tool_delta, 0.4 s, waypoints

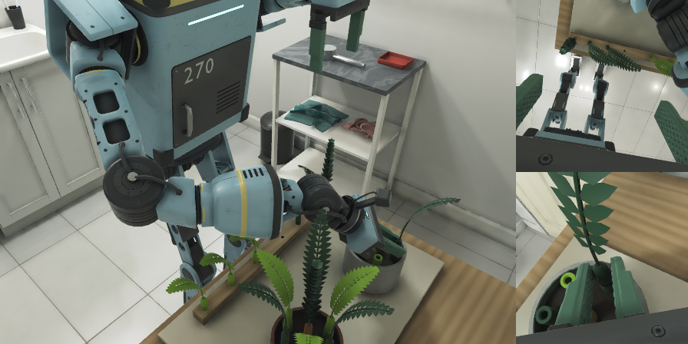R 269 602 532, 80 60 0, -1 1 -100, 19. L 136 275 685, 0 100 0, -65 0 -76, 110. Base. Camera 730, 0 62 79, 100 0 0

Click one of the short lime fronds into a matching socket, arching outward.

R492501484 L500500500500500500500 B500500500
